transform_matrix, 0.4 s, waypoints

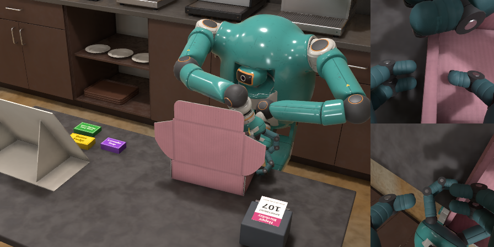R 517 173 109, -19 40 -90, 40 -80 -44, 40, tips 0 -29 130, 12 28 131, -12 28 131. L 514 133 24, 71 6 -70, 11 -99 2, 37, tips 0 27 129, 12 -26 130, -12 -27 130. Base. Camera 1756 504 910, -79 -39 -48, -45 89 1
right matrix: 0.896 0.402 -0.191 0.517 0.445 -0.803 0.397 0.173 0.006 -0.441 -0.898 0.109; gripper: 0.040; thumb: 0.000 -0.029 0.130; index: 0.012 0.028 0.131; middle: -0.012 0.028 0.131
left matrix: 0.699 0.108 0.707 0.514 0.088 -0.994 0.065 0.133 0.710 0.017 -0.704 0.024; gripper: 0.037; thumb: 0.000 0.027 0.129; index: 0.012 -0.026 0.130; middle: -0.012 -0.027 0.130
base: 0.000 0.000 0.000

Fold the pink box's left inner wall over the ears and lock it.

right matrix: 0.906 0.387 -0.170 0.522 0.423 -0.824 0.376 0.139 0.005 -0.413 -0.911 0.133; gripper: 0.060; thumb: 0.000 -0.039 0.138; index: 0.012 0.040 0.142; middle: -0.012 0.040 0.142
left matrix: 0.699 0.107 0.707 0.514 0.087 -0.994 0.064 0.133 0.710 0.017 -0.704 0.023; gripper: 0.025; thumb: 0.000 0.020 0.126; index: 0.012 -0.020 0.128; middle: -0.012 -0.021 0.128
